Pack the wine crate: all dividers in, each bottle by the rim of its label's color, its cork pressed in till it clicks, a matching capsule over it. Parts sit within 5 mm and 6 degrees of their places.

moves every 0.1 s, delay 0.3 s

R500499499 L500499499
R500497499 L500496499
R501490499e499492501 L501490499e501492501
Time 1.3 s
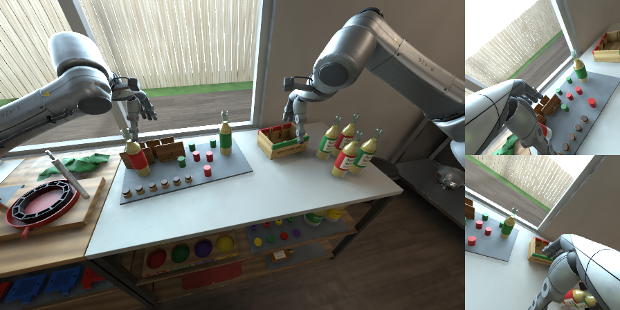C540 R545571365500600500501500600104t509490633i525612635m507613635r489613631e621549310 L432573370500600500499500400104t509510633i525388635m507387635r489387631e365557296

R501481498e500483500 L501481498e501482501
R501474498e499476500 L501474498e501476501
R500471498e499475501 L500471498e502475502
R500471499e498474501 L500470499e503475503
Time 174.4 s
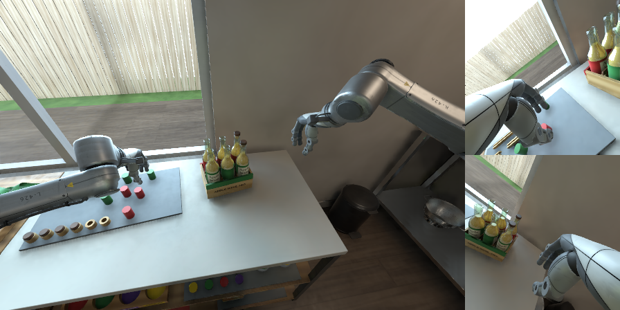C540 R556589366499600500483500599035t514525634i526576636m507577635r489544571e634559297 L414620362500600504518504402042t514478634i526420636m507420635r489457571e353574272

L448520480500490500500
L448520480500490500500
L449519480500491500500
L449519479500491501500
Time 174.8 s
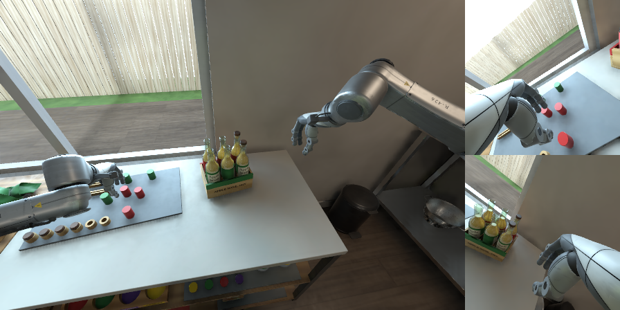C540 R556589366499600500483500599035t514525634i526576636m507577635r489544571e634559297 L395628354499600503529504404042t514478634i526420636m507420635r489457571e347566256

L448519479500490501500
L449520479500490500500
L452521481500490500500e499494489
L457524483500491501500
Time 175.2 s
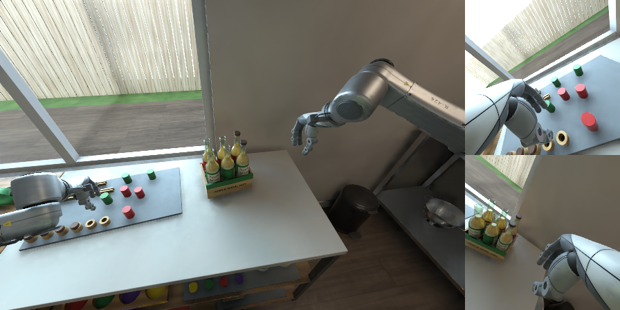C540 R556589366499600500483500599035t514525634i526576636m507577635r489544571e634559297 L371637346499600503543503410042t514478634i526420636m507420635r489457571e345558245

L471524488500494501500
L486522493
L496513497
hold
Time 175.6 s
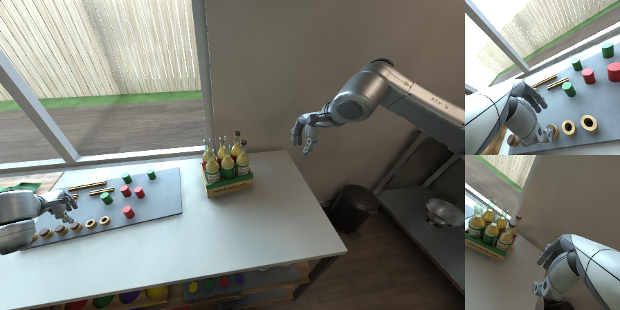C540 R556589366499600500483500599035t514525634i526576636m507577635r489544571e634559298 L353645339499600503554503416042t514478634i526420636m507420635r489457571e345555240

hold
hold
L501499499
hold
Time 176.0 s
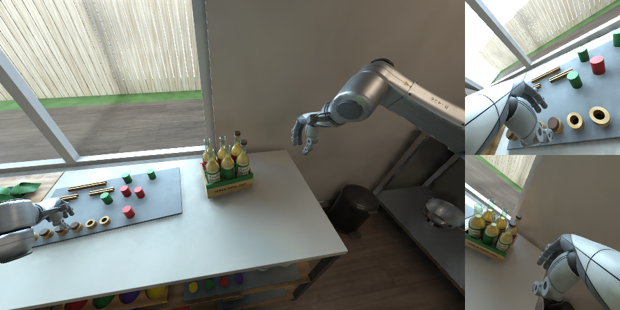C540 R556589366500600500483500599035t514525634i526576636m507577635r489544571e634559298 L347653337498600502557503418042t514478634i526420636m507420635r489457571e345560238

L501499499
L502499499
hold
hold
hold
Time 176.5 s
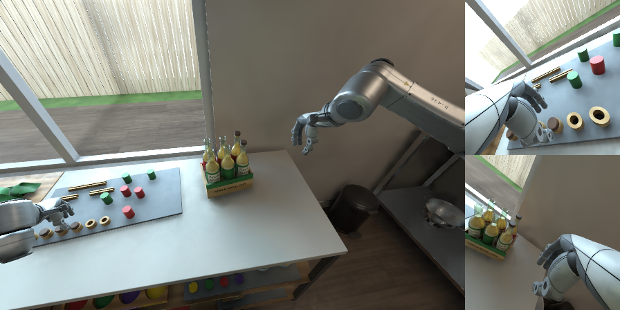C540 R556589366500600500483500599035t514525634i526576636m507577635r489544571e634559298 L347653337498600502557503418042t514478634i526420636m507420635r489457571e345560238

L501507499t501496500i500504500m500503500
L501515499t501494500i500506500m500505500
L501519499m500505500
L501516499t501495500i500506500m500505500
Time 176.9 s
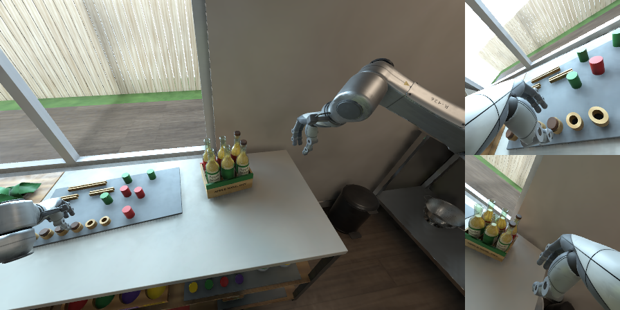C540 R556589366500600500483500599035t514525634i526576636m507577635r489544571e634559298 L348653337498600503557503418042t514478634i526420636m507420635r489457571e345560238

L501510499t501496500i500506500m500505500
Lt501496500i500506500m500505500
Lt501496500i500506500m500505500
Lt500501500i499501500m500505500
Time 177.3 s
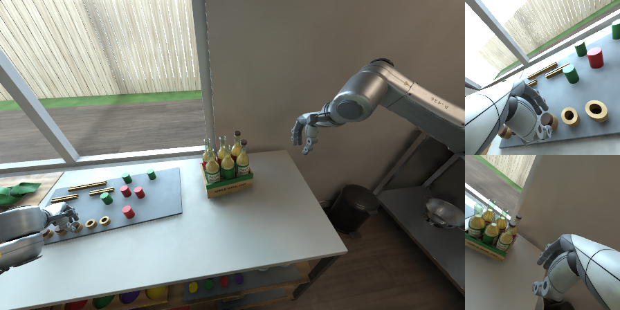C540 R556589366500600500483500599035t514525634i526576636m507577635r489544571e634559298 L348661337498600502557503418029t515472634i526428636m507426635r489457571e345567238

Lm500505500
Lt501488497i499507498m500505498r500500499
Lt502476493i498513496m500510495r500500497
Lt504467488i498517494m499515493
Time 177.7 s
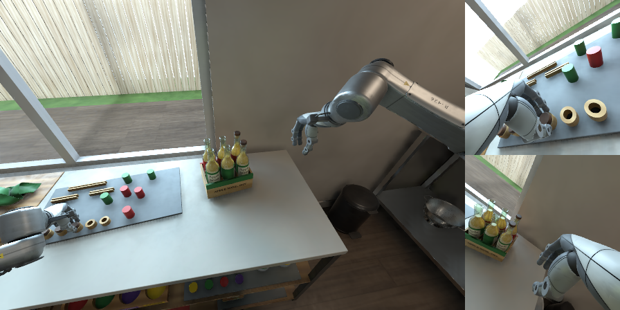C540 R556589366500600500483500599035t514525634i526576636m507577635r489544571e634559298 L348661337498600503557503418024t515471635i526431636m507431636r489457571e345569238

Lt503470489i497517494m499515493r500500497
Lt503471489i497518494m499516493r500500497
L501497498t503471489r500500497
L501489498t503471489i497519493r500500497
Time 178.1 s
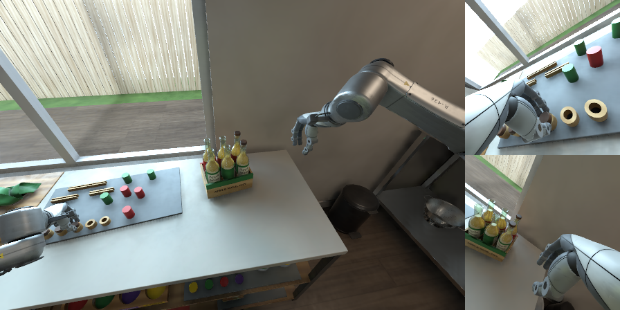C540 R556589366500600500483500599035t514525634i526576636m507577635r489544571e634559297 L348661337498600503557503418019t516467634i526432636m507431636r489457569e346569238

L502478499t503472489i496519493r500499497
L507467502500503500500t503471489m500514493r500499497
L515463506500505500500t503471488r500499497
L529466513500507500500t503471488r500499498
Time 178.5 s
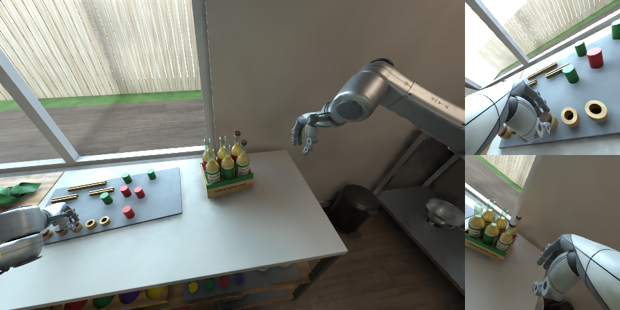C540 R556589366500600500483500599035t514525634i526576636m507577635r489544571e634559297 L348659337498600503557503418019t516467634i527432636m506432635r489457565e345567238

L541472520500507500500t503471488e501497517
L548476524500508500500t503471489m499513494r500499499
L549477524500508500500t503471489r500498499
L549477523500508500500t502471489
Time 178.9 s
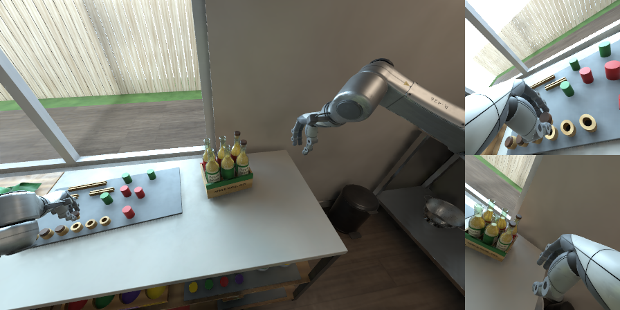C540 R556589366500600500483500599035t514525634i526576636m507577635r489544571e634559298 L354647340498600503552504414019t516467634i526432636m507432635r489455562e345557240

L550477523500508499500t502471489
L550478523500508499500t502471489
L550477524500508500500t502471489
L549477524500508500500t502471489i497519493e513520539
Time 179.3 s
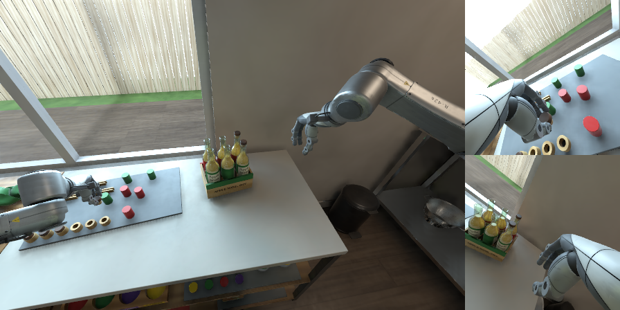C540 R556589366500600500483500599035t514525634i526576636m507577635r489544571e634559297 L373638350498600503542504409019t516467634i526432636m506433635r489453560e346562248

L549477524500508500500t502471489e515516541
L549478524501507500500t502471489e517515542
L549477523501507500500t502471489
L549477523500508499500t502471489
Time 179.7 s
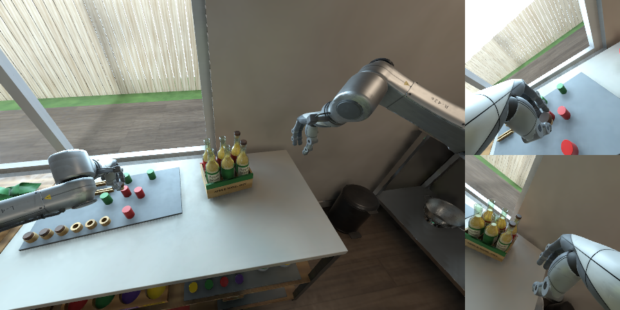C540 R556589366500600500483500599035t514525634i526576636m507577635r489544571e634559297 L396628361499600503530503405019t516467634i526432636m506433635r489453560e349570261

L549477524500508499500t502471489
L549478524500508500500t502471489
L549478523501508500500t501471489m500512495
L549477523501508500500t501471489
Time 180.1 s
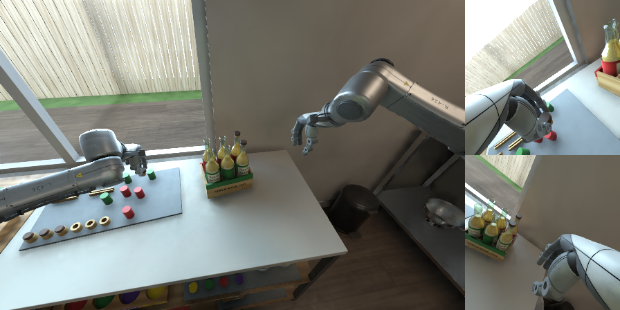C540 R556589366500600500483500599035t514525634i526576636m507577635r489544571e634559297 L413620370499600503521503402019t516467634i526432636m506433635r489453560e357575278

L549477523501507499500t501471489e533498541
L549477523500507500500t501471489e535493541
L548477523500508500500t501471489
L548477523500508500500t501471489
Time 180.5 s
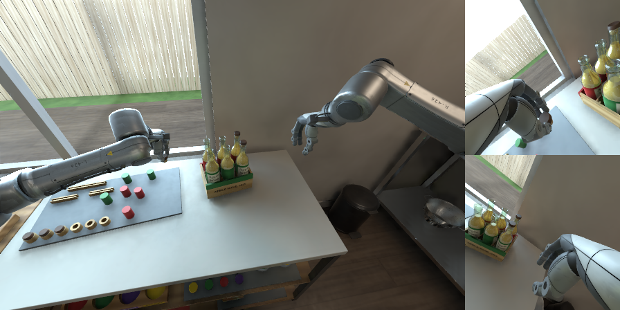C540 R556589366500600500483500599035t514525634i526576636m507577635r489544571e634559297 L436610381500600504509504400019t516467634i526432636m506433635r489453560e368578296

L548477523501508499500t501471489
L548478523501508499500t501471489
L548478523501508500500t501471489
L548478523501507500500t501471489
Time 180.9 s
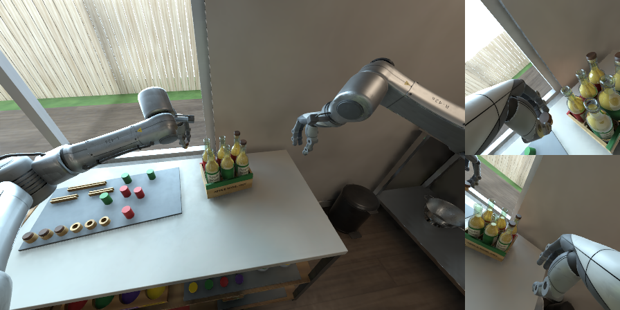C540 R556589366500600500483500599035t514525634i526576636m507577635r489544571e634559297 L453602390500600503499503400019t516467634i526432636m506433635r489453560e383574312

L547480523501507499500t500471489
L544494521501507499500t500471489i497520493e541490519
L537509518502506499500t500471489
L523519511502504499500t500471488
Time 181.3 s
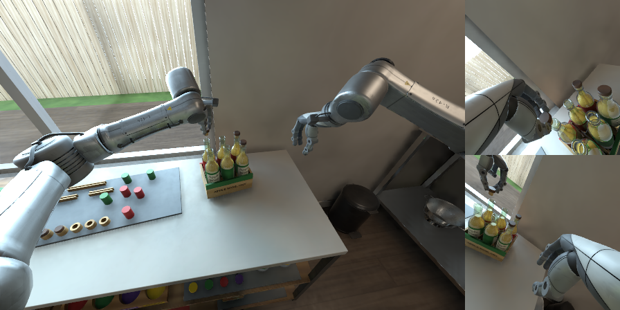C540 R556589366500600500483500599035t514525634i526576636m507577635r489544571e633559297 L476593401500600503487503401019t516467634i526432636m506433635r489453560e400569324

L508521504t500471488
L499514500t500471488
Lt500471488i496519492
Lt500471489
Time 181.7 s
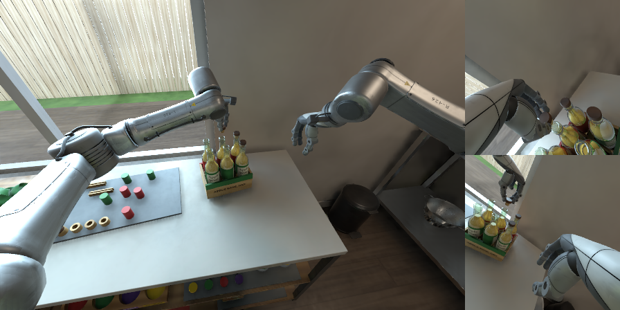C540 R556589366499600500483500599035t514525634i526576636m507577635r489544571e633559297 L489596408500600503479503402019t516467634i527433636m506433635r489453560e413568329

L499500499500500500500t500471489
L499500499t500470489m501511496
L499500499t500470489
L499503498t500470489
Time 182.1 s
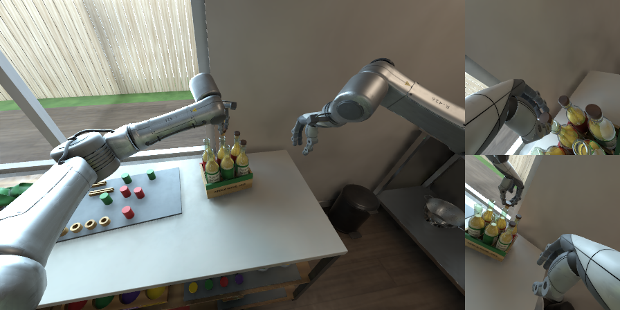C540 R556589366499600500483500599035t514525634i526576636m507577635r489544571e634559297 L489599408501600504480504402019t516468634i526433636m506433635r489453560e414570329

L498507497t500470489
L498510497t500470489
L498509498t500470489
L499505499t500470488
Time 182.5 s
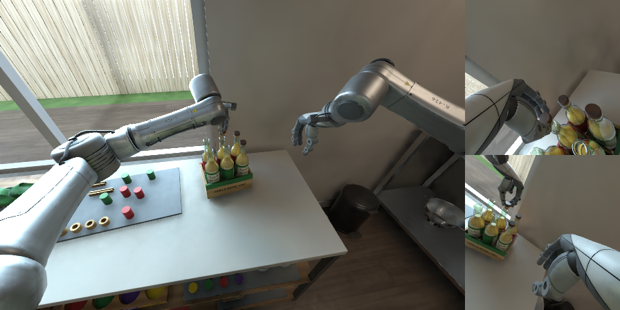C540 R556589366499600500483500599035t514525634i526576636m507577635r489544571e633559297 L489600408501600504480504402019t516468634i526433635m507433635r489453560e414571329

Lt500469488
Lt500469488
Lt500470488
Lt500470488
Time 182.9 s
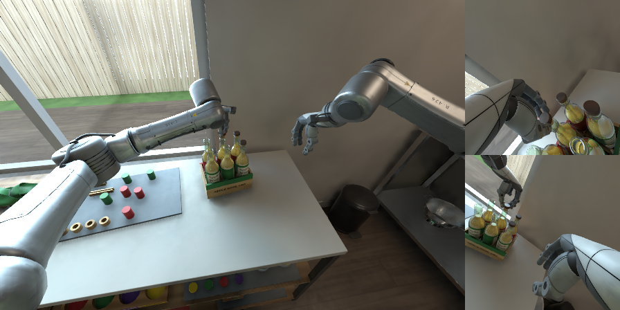C540 R556589366499600500483500599035t514525634i526576636m507577635r489544571e633559297 L489602408501600504480504402019t516468634i526433635m507433635r489453560e413573329

L499499499t500469488
L499496498t500470488
L499499499t500470488
L499503499t500470488
L499505498t500470489
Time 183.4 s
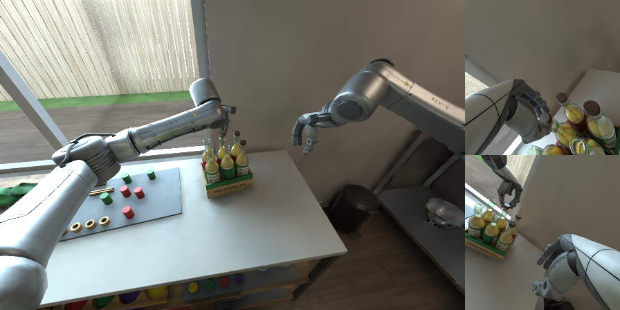C540 R556589366499600500483500599035t514525634i526576636m507577635r489544571e633559297 L489602408501600504479504402019t516468634i526433635m507433635r489453560e413572329

Lt500470489
Lt500470489
Lt500470489
L498503499t500470489
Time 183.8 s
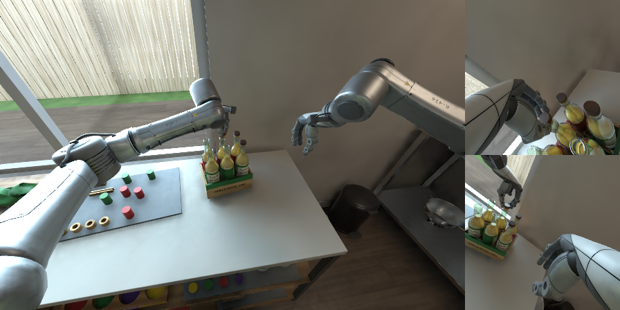C540 R556589366499600500483500599035t514525634i526576636m507577635r489544571e633559297 L489602408501600504480504402019t516468634i526433635m507433635r489453560e413573328

L498498499t500469489m499510496
L499494499t500469488
L499493499t500469488
Lt500470488
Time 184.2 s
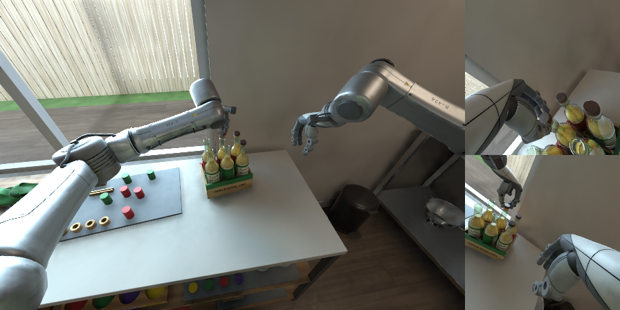C540 R556589366499600500483500599035t514525634i526576636m507577635r489544571e633559297 L489602408501600504480504402019t516468634i526433635m507433635r489453560e413573328

Lt500470488
Lt500470488
Lt500470489
Lt500470489
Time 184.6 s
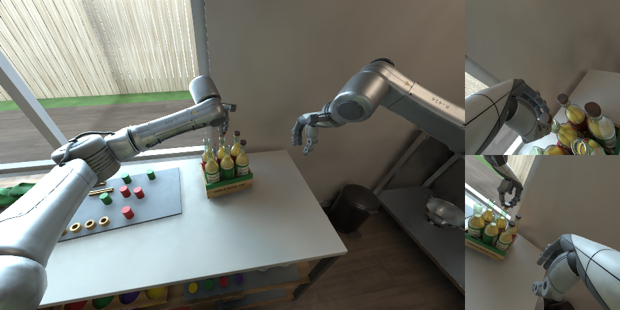C540 R556589366499600500483500599035t514525634i526576636m507577635r489544571e633559297 L489601408501600504480504402019t516468634i526433635m507433635r489453560e413572328

L498499498t500470489
Lt500470489
Lt500470488
L498499499t500470488
Lt500470488
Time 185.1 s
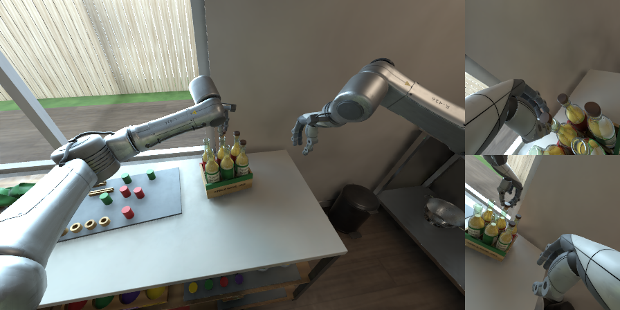C540 R556589366499600500483500599035t514525634i526576636m507577635r489544571e633559297 L489601408501600504480504402019t516468634i526433635m507433635r489453560e413572328

Lt500470489
L499501499t500470489i496519493
L499503499t500470489
L499505498t500470489
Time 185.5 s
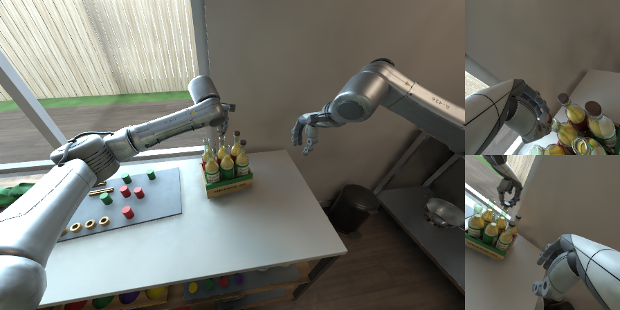C540 R556589366499600500483500599035t514525634i526576636m507577635r489544571e633559297 L489601408501600504480504402019t516468634i526433635m507433635r489453560e413572328

L499506498t500470488
L499504499t500470488
L499502499t499470488
Lt499470488
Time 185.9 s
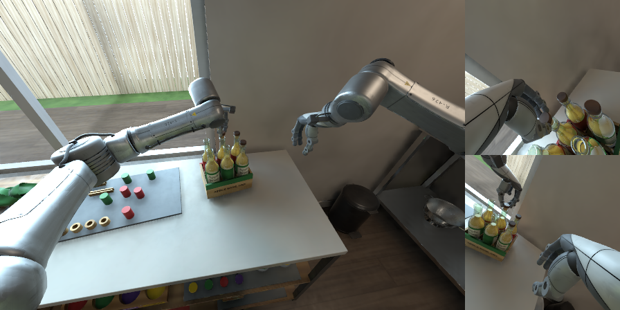C540 R556589366499600500483500599035t514525634i526576636m507577635r489544571e633559297 L489602408501600503480504402019t516468634i525433636m506433635r489453560e413572328

Lt499470488
Lt499470488
L499500499t499484496i499510497m500505498
L499503499t500501500i500501500m500501500
L499505499i500499500m500499500
L498506499
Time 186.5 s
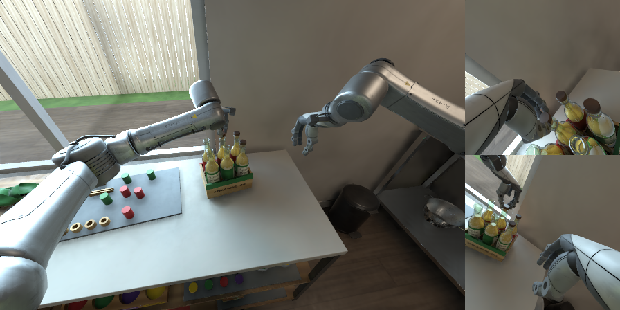C540 R556589366499600500483500599035t514525634i526576636m507577635r489544571e633559297 L489604408501600504480504402019t516468634i525433636m506433635r489453560e413573328

L499505498t500499500i499499500m500499500
Lt500500499i499499500m500499500
Lt499504500i499495500m500494500
Li500494499m500493499r500502505
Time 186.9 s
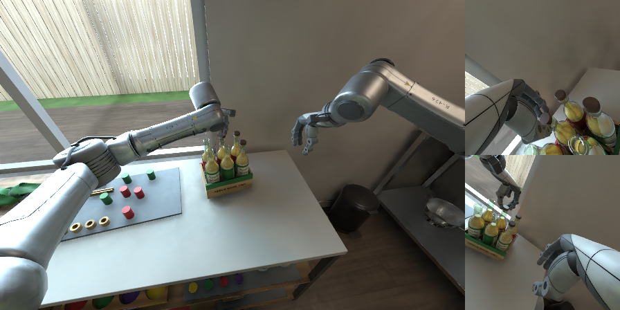C540 R556589366499600500483500599035t514525634i526576636m507577635r489544571e633559297 L489605408501600504480504402023t515470634i526431636m506431636r489453560e413574328

Lm500496499
L498494499t500501500i501499500m500499500r500501506
L499484499t500499500r500501506
L499480498m500501500r500501505
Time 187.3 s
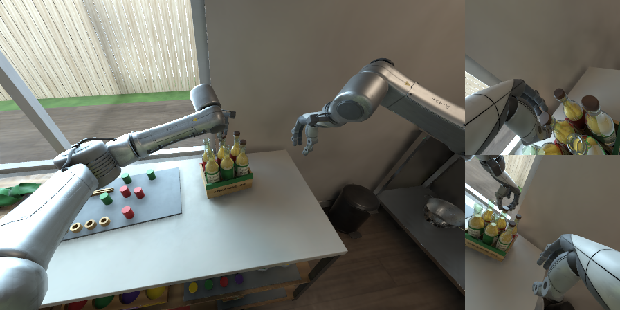C540 R556589366499600500483500599035t514525634i526576636m507577635r489544571e633559297 L489606408501600504480504402031t515473634i525427636m506426635r489454561e413575327

L499485497r500501504
L498492492e496494500
L496498484
L495504483
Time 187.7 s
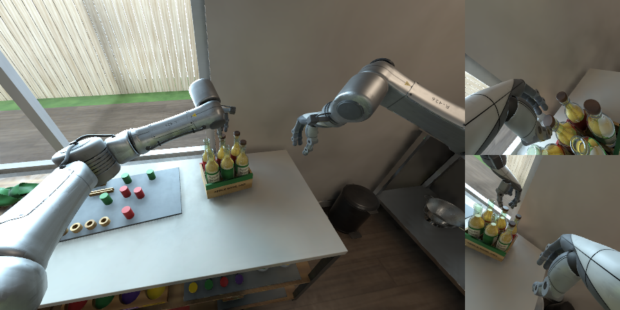C540 R556589366499600500483500599035t514525634i526576636m507577635r489544571e633559297 L489603408501600504480504402032t515474634i526425636m506425635r489456569e413573328

L496510490
L499514497
L500517499
L500516499
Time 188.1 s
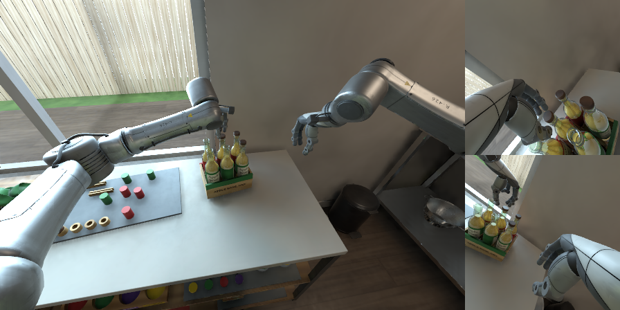C540 R556589366499600500483500599035t514525634i526576636m507577635r489544571e633559297 L488601403501600504480504402031t515473634i526425636m506426635r489456571e409572327

Lm501499501
L498508499
L498497499
L499489501
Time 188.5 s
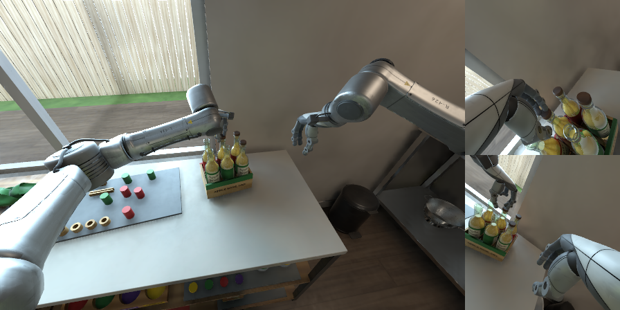C540 R556589366499600500483500599035t514525634i526576636m507577635r489544571e633559297 L488604403501600505480505402030t515473634i525427635m506427634r489456571e409575327

L501486503m500499501
L502488506
L502495511
L501502512
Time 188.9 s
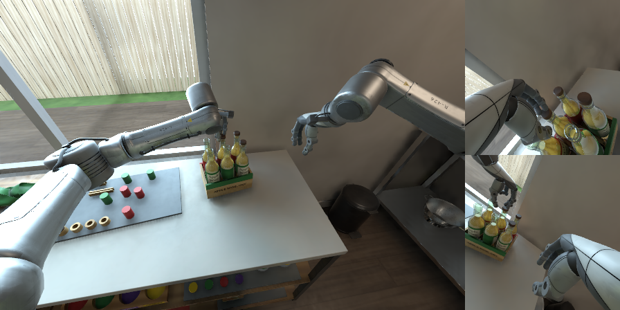C540 R556589366499600500483500599035t514525634i526576636m507577635r489544571e633559297 L488603403501600504480504402031t515473634i526426636m507426635r489456571e409574326

L500510506m500501499
L500514501
L499515499
L498511498
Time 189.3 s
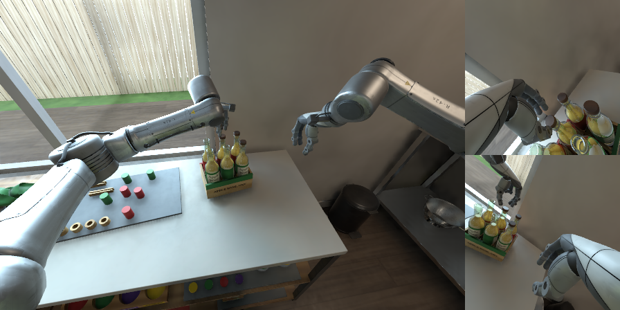C540 R556589366499600500483500599035t514525634i526576636m507577635r489544571e633559297 L488600408501600503480503402032t515473634i526425636m507425636r489456571e413572328

hold
hold
hold
Lt501497500i500505500m500503500
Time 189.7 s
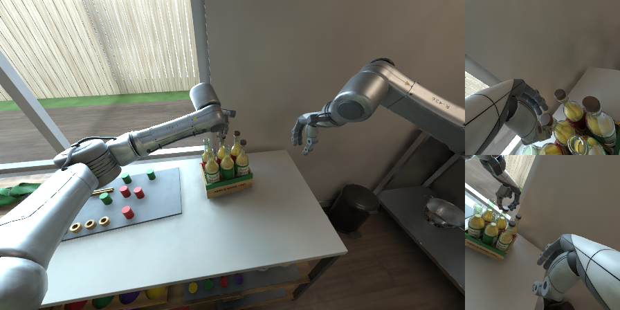C540 R556589366499600500483500599035t514525634i526576636m507577635r489544571e633559297 L489606408501600503480504402031t515473634i526425636m507426635r489456571e413575327

Lt501495500i500506500m500504500
Li500506500m500504500
Lt500501500i500506500m500504500
Lt500501500i500502500m500504501
Lm500505500
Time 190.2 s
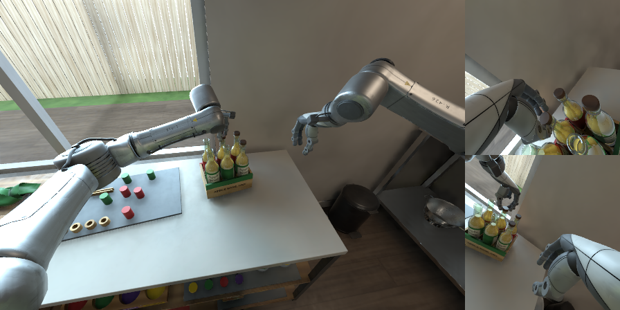C540 R556589366499600500483500599035t514525634i526576636m507577635r489544571e633559297 L489607408501600504480504402026t515471634i526429636m507429635r489456571e413575327

Lm500505500
Lt501488497i499509497m499504497r500500499
Lt502477493i498514496m499508496r500500497
Lt502476492m499509495
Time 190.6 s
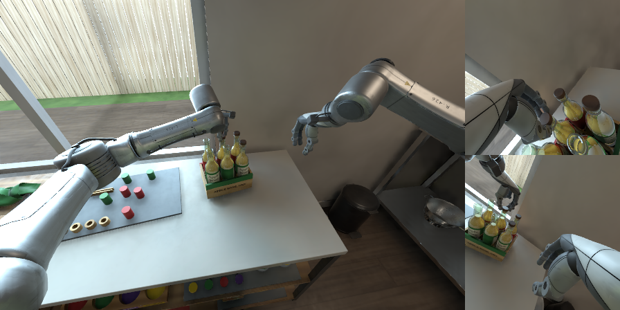C540 R556589366499600500483500599035t514525634i526576636m507577635r489544571e633559297 L489607408501600504480504402023t515472634i526432636m507433636r489456571e413575327

Lt502477493r500500497
Lt502478493r500500497
L499498499t502479493i497513495r500500497
L499497499t502479493r500500497
L500496499t501479493r500499497
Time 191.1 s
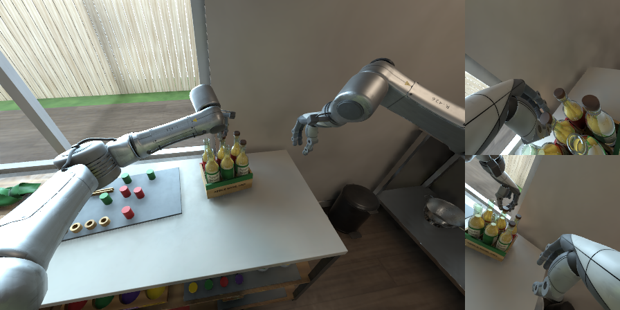C540 R556589366499600500483500599035t514525634i526576636m507577635r489544571e633559297 L489607408501600504480504402019t515469634i527433636m506435635r489456568e413575327

Lt502477493i497514495m500509496r500499497
L499496498t502474491i497516494m500510495r500499497
Lt502471490i497517494m500512495
Lt502470489i497518494r500499498
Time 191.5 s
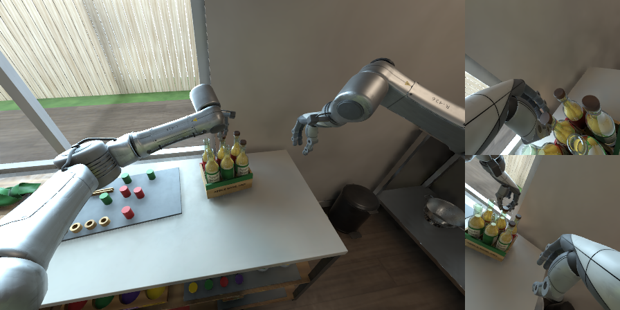C540 R556589366499600500483500599035t514525634i526576636m507577635r489544571e633559297 L489607408501600503479504402019t515469634i526433636m506435635r489455564e413575327

L499497499t501484495i498509497m500506497r500499500
L499499499t500501500i499500500m499500500r500500501
Li499499500m500499500
Lt500501500r500501501
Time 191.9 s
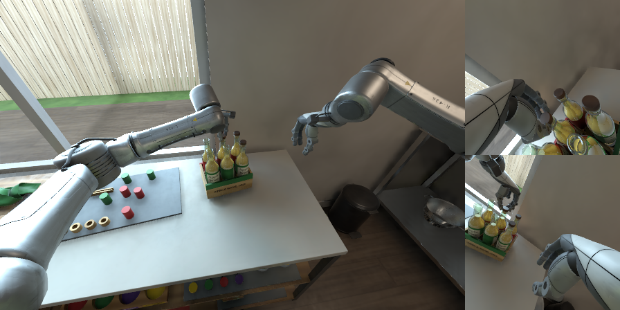C540 R556589366499600500483500599035t514525634i526576636m507577635r489544571e633559296 L489607408501600504480504402019t515469634i527434636m507435635r489454561e413575327

Li500499500m500499500
L499500498t500501499m500499499
Lt499504499i500495499m500495499
Lt499505500i499491499m500491500r500501504
Lt499503500i499493499m500491500r500501506
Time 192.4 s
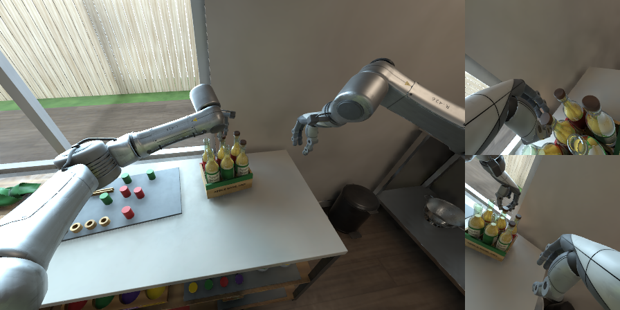C540 R556589366499600500483500599035t514525634i526576636m507577635r489544571e633559297 L489607408501600504480504402024t515472634i526431636m506433635r489455562e413575327

L499498499t500501501i500497500m500496501r500501506
L499490499t500503500i500497500m500496500r500500505
L498479498500499500500i500496500m500496500r500500503e501485504
L490468494500495500500
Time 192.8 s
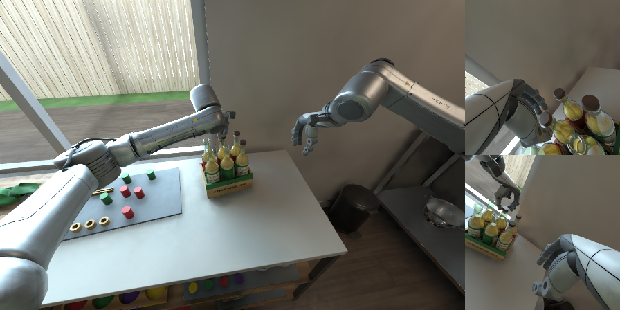C540 R556589366499600500483500599035t514525634i526576636m507577635r489544571e633559297 L489607408501600504480504402036t514476634i525423635m506424635r489456567e413575327

L481465490500492500500t500501500
L467479483500491500500
L455498478500491500500
L449513475499492500500
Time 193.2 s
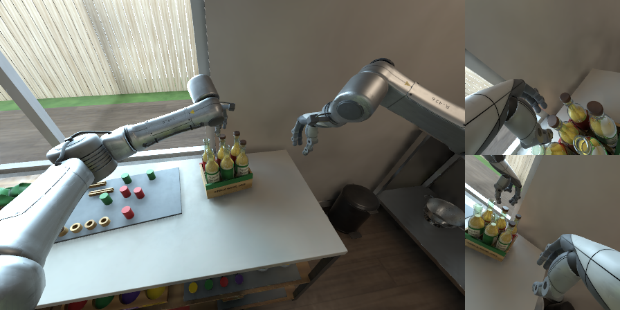C540 R556589366499600500483500599035t514525634i526576636m507577635r489544571e633559297 L487600407501600504482504402042t514478634i526420635m506420635r489456571e412571328

L449516475499492500500
L450518475499492501500
L450518475499493501500e461508472
L451518475499493500500e462507470
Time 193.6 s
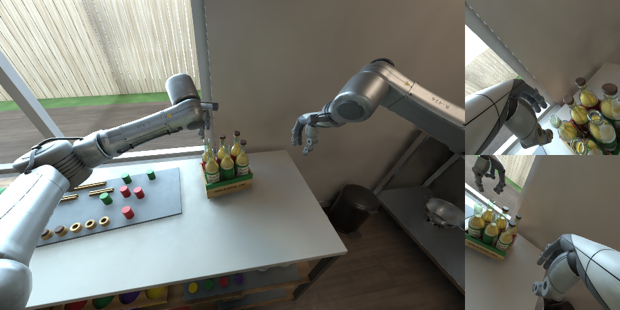C540 R556589366499600500483500599035t514525634i526576636m507577635r489544571e634559297 L469597398501600504496504400043t514479634i526420635m506419635r489456571e399571323

L450518475499492500500e463506468
L450518475499492500500e466505467
L450518475499492500500e467503465
L451518475499493500500
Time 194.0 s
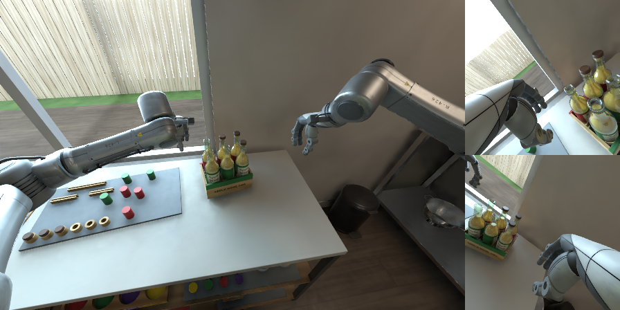C540 R556589366499600500483500599035t514525634i526576636m507577635r489544571e634559297 L449605389500600504506504400043t514479634i526419635m506419635r489456571e382576311

L452518475499493501500
L451517475500492501500
L452517475500492500500
L452517475499493500500
